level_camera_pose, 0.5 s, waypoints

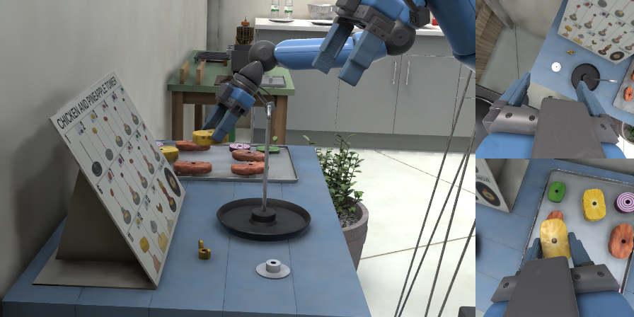R -47 380 1433, -53 81 -25, -44 -1 90, 54. L 150 135 902, -45 88 -11, -24 0 97, 94. Base. Camera 474, 1 30 96, 100 -3 0
R488595608447581475456499590054 L537534475455588489476500597094 B500500500

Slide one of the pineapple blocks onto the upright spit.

R501567570467581452418500557052
